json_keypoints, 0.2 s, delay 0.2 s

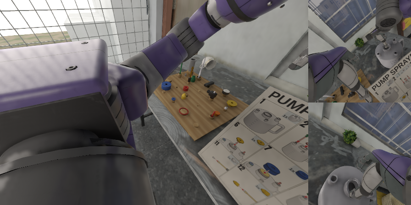R 708 26 207, 0 0 -100, 100 1 0, 72, tips 15 3 124, 23 90 126, 6 90 125, -10 40 66. L 518 177 339, 0 0 -100, -100 0 0, 96, tips 15 12 123, 21 -106 124, 4 -106 125, -13 -107 122. Base. Head 72 44. Camera 147 78 423, 22 68 -70, 95 -31 0
{"right": {"points": [707.7, 25.8, 327.0, 662.2, 25.7, 206.8, 754.1, 26.2, 207.1], "thumb": [15.1, 3.4, 124.2], "index": [23.4, 90.4, 125.7], "middle": [6.1, 90.2, 125.3], "ring": [-9.9, 40.2, 65.9]}, "left": {"points": [518.2, 176.6, 459.3, 460.2, 176.5, 339.3, 576.2, 176.5, 339.3], "thumb": [15.1, 12.0, 123.1], "index": [21.1, -105.7, 124.2], "middle": [4.0, -106.2, 125.3], "ring": [-12.5, -106.9, 121.5]}, "base": [0.0, 0.0, 0.000], "head": [1.257, 0.769]}

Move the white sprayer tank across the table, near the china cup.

{"right": {"points": [707.5, 10.2, 316.3, 662.7, 18.2, 196.2, 753.5, 2.8, 196.5], "thumb": [15.3, 3.0, 124.2], "index": [23.4, 90.6, 125.7], "middle": [6.0, 90.4, 125.3], "ring": [-9.9, 40.2, 66.0]}, "left": {"points": [518.2, 176.4, 459.7, 460.2, 176.4, 339.7, 576.2, 176.4, 339.7]}, "head": [1.255, 0.768]}
